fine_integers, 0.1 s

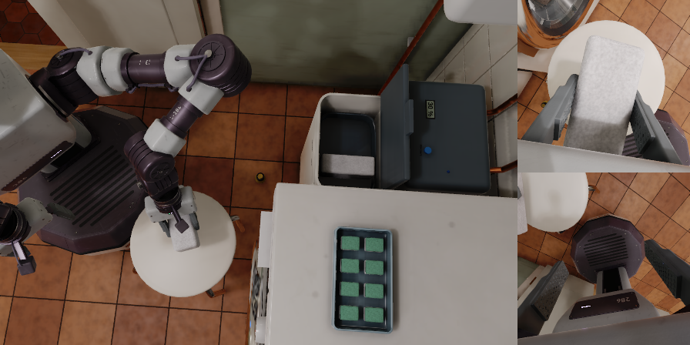R 307 -47 802, 0 0 -100, 0 -100 0, 104. L 453 161 611, 39 -20 -90, -44 -90 1, 60. Camera 668 234 1709, -18 15 -97, 66 75 0
30740,-4691,80234,31406,16,-42,10400,45338,16057,61079,28856,-6720,6549,5972

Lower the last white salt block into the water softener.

30711,-4686,80258,31397,15,-36,10400,46424,21811,61961,29569,-4784,6789,4989
